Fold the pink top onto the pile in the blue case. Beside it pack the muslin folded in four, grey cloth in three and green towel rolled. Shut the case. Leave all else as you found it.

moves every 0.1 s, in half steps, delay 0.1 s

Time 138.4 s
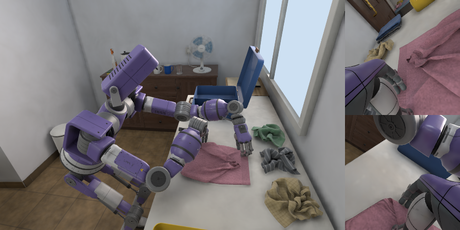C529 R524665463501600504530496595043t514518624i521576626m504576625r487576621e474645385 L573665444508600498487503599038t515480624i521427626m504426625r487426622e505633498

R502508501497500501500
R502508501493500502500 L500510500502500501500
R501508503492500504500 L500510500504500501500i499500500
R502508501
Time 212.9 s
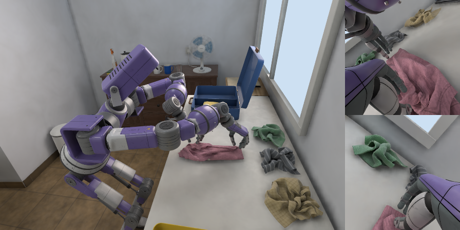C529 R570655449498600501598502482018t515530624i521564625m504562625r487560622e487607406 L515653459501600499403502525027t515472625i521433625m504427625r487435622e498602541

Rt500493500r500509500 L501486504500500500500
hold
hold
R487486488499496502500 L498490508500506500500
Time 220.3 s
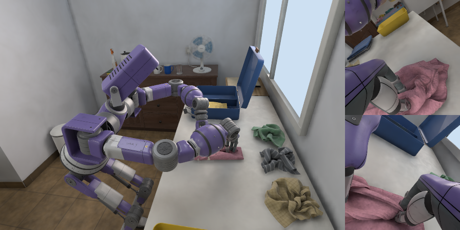C529 R557663446499600500546500589000t515539626i521553626m504550627r487547622e484619391 L523662455500600499501501600004t515465626i522447626m504447626r487446622e496615547

Rt501521492i499487495m501494496 Li500504499m500507499r500506499
Rt503536484i497478490m501488494 Lt501485496i499508497m500504498r500505500
Rt505543478i496473487m501486493 Lt502470490i498515494m501506496
Ri496474487 Lt504459481i497522490m501509494
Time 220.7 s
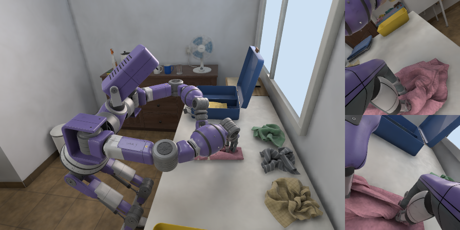C529 R557663446499600500546500589000t516541626i523553626m503548626r487547622e484619391 L523662455500600499501501600002t515465626i522448626m504449626r487452622e496615547

Lt505458479i497524488m501511493
Rm501487493 Li497524488
Lm503511494
Lt505459479i497526488
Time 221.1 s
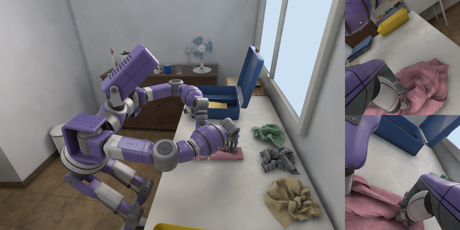C529 R557663446499600500546500589000t516542626i522553626m503548626r487547622e484619391 L523662455500600499501501600001t515464626i521447626m503449625r487452622e496615547

hold
Lm499512494
hold
hold
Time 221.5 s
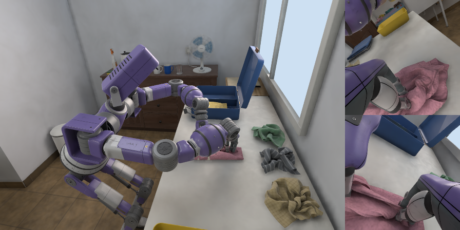C529 R557663446499600500546500589000t515542626i522553626m503548626r487547622e484619391 L523662455500600499501501600001t516464626i522448626m504449626r487452622e496615547

R500484487499502497500 L495482488502498501500
R500468475 L493466477t504458479
R499458464 L490456465500498500500
R495460461500502500500 L490458459500496500500
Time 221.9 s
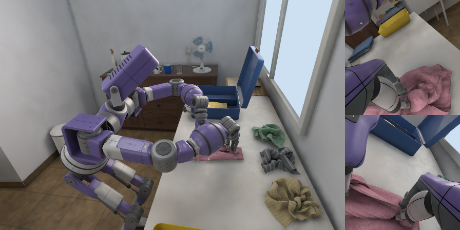C529 R557658442501600500547500588000t515542626i522553626m503548626r487547622e483617387 L522657451500600500500500600000t516464626i522448626m503449626r487452622e498613544

R495464456500504500500 L489460455
R496468453 L486464450500496500500e518472462
R495472448500502500500 L486470443500496500500
R494476444500502500500 L485476441500496500500
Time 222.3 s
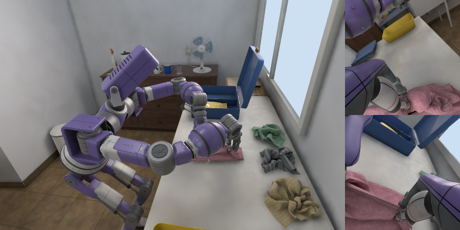C529 R556651434501600500548500588000t516542626i522553626m503548626r487547622e481615382 L520650442500600500497500600000t516464626i522448626m503449626r487452622e501609538

R494482439 L484484438500496500500
R496490444499502502500e484490472 L486488443498496499500
R497496463499502502500 L491494462
R500498485 L496498486500498500500t505458478
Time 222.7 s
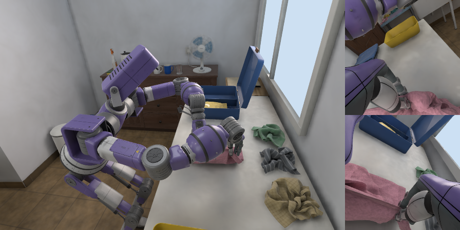C529 R555648421500600500550500587000t516542626i522553626m503548626r487547622e478613374 L517647429500600500494500600000t516464626i522448626m503449626r487452623e505605526

hold
hold
L497502501
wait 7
R496504486 L496504486
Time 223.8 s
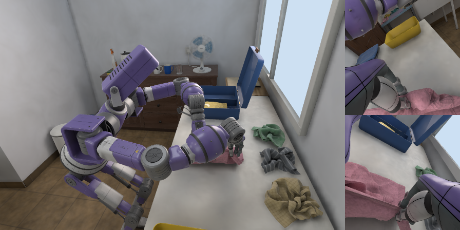C529 R555648421500600500550500587000t516542626i522553626m503548626r487547622e478613375 L517646429500600500494500600000t516464626i522448626m503449626r487452623e505605526

R492508472500502500500 L491508470500498500500
R488516458500504500500 L487514454e508494461
R485520455 L486518450500496500500
R483522455500502500500 L487522448
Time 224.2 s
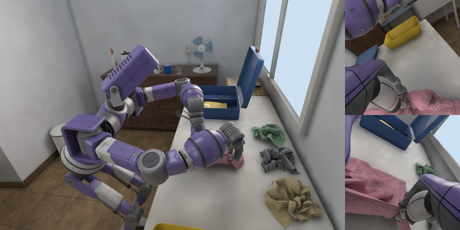C529 R553650414500600500551500586000t516542626i522553626m503548626r487547622e474614369 L515648421500600500492500600000t516464626i522448626m503449626r487452623e506604519

R485526455502504501500 L485528447499496502500
R488528457 L487530448
R488530458500502500500 L489532448498496499500
R489532463500502500500 L490534453498496499500
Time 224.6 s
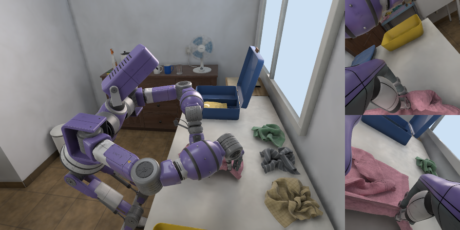C529 R550656405500600500553500585000t516542626i522553626m503548626r487547622e470618363 L512654410500600500490500599000t515464626i522448626m503449626r487452622e508607509

R491534468 L488538457500496500500
R494532473 L492534466500496500500e501510465
R495522482 L495526475e500504475
R497512489500502500500 L496516486e500504487
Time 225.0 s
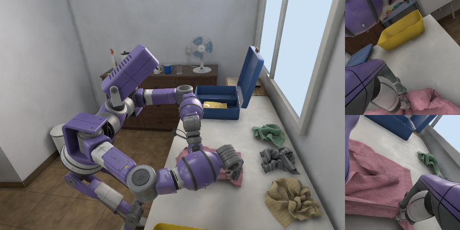C529 R548662399500600500554500584000t516542626i522553626m503548626r487547622e467622360 L511661403499600500487500599000t515464626i522448626m503449626r487452622e508609501

hold
R500502500
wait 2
Rt504540479i496474487m503489493 L501500498t505459479
R499500497t503528487i498484492m502497496r500506501 Lt503470486i498515493m502504496r500495500
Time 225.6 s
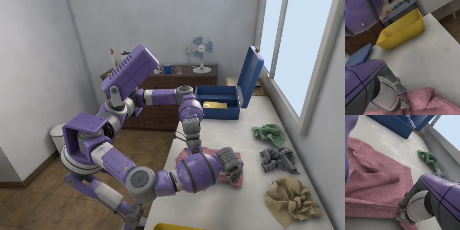C529 R548663399500600500554499584000t516542626i522553626m503548626r487547622e466622359 L511662402500600500487500599000t515464626i522448626m503449626r487452622e508610501

R499500496t500502497i499503499m500512500r499518502 L499500496t500495496i499495499m501490499r500487501
R497500495t499483499i497516499m501522501r500519500 L499498496t500512499i500484499m501485500r499479500
R497500495t498477499i496516499m501518500r501516499 L499498496t500516500i500483500m500486500r501485499
R497500495t499479500i497515499m501514500r501510498 L501500496t500517500i500485499m500487500
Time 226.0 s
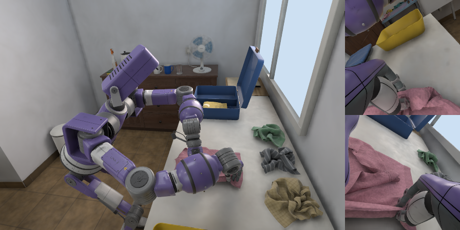C529 R548663398500600500554499584013t516535624i522562626m503563626r487564623e466622359 L510662401500600500487500599016t515468624i521437626m504437625r487436623e508610500

R499500496497498501500t500491500i499506500m501506500 L501500496t500507500i500494499m500493500r501495499
R499502496t500499500 L501500496t500501500i500499500m500497500r500496500
R497500497r500501500 L499500496
R497500495 L499500496i500501500
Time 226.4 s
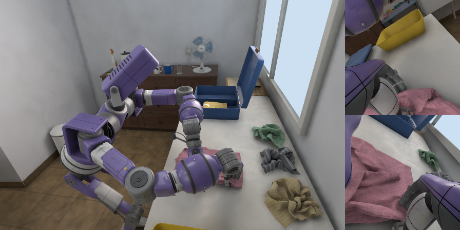C529 R547663397500600499553501585035t515522624i521572625m504572625r488572621e466622359 L511662400500600500487500599036t515479624i521428625m504428625r488429621e508610499

R497500495 L499500496
L501500496501498498500
R499500497
L500500500500500500500
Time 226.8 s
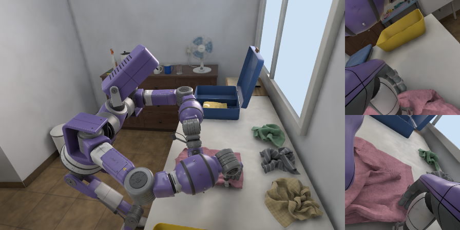C529 R547663396500600499553501585034t515522624i521572625m504572625r488572621e465622358 L511662399500600500487500599034t515478624i521429625m504428625r488428622e508610498

L500500500
hold
hold
R499480496e499482496 L499476496
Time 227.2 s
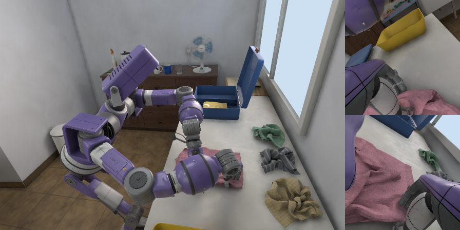C529 R547663396500600499553501585034t515522624i521572625m504572625r488572621e465622358 L511662399500600500487500599034t515478624i521429625m504428625r488428622e508610498

R499456491 L498450493
R495432482500504500500 L497426497500496500500
R491426476502508501500 L498420508502490501500
R480424469499514502500 L501422532502484501500e496448526
